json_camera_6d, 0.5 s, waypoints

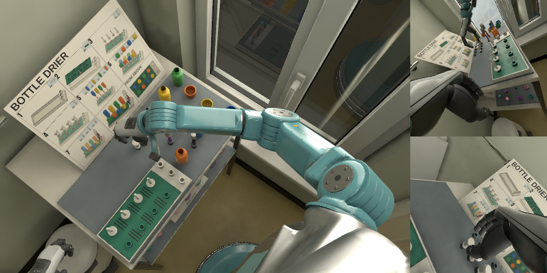R -205 13 1015, -1 36 93, -96 -26 9, 37, tips 15 21 125, 22 73 126, 4 72 125. L -355 322 894, 0 36 93, -11 93 -36, 30, tips 15 -24 125, 21 -69 126, 4 -69 125. Base. Camera 1035, 1 -36 -93
{"right": {"position": [-0.205, 0.013, 1.015], "rotation": [-0.275, 0.894, -0.353, -0.961, -0.260, 0.090], "gripper": 0.037, "thumb": [0.015, 0.021, 0.125], "index": [0.022, 0.073, 0.126], "middle": [0.004, 0.072, 0.125]}, "left": {"position": [-0.355, 0.322, 0.894], "rotation": [0.994, 0.101, -0.035, -0.107, 0.928, -0.357], "gripper": 0.030, "thumb": [0.015, -0.024, 0.125], "index": [0.021, -0.069, 0.126], "middle": [0.004, -0.069, 0.125]}, "base": [0.000, 0.000, 0.000]}

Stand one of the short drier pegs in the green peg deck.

{"right": {"position": [-0.209, 0.018, 1.048], "rotation": [-0.275, 0.897, -0.345, -0.961, -0.261, 0.088], "gripper": 0.037, "thumb": [0.015, 0.021, 0.125], "index": [0.022, 0.073, 0.126], "middle": [0.004, 0.072, 0.125]}, "left": {"position": [-0.355, 0.322, 0.894], "rotation": [0.994, 0.101, -0.036, -0.107, 0.928, -0.357], "gripper": 0.030, "thumb": [0.015, -0.024, 0.125], "index": [0.021, -0.070, 0.126], "middle": [0.004, -0.069, 0.125]}, "base": [0.000, 0.000, 0.000]}
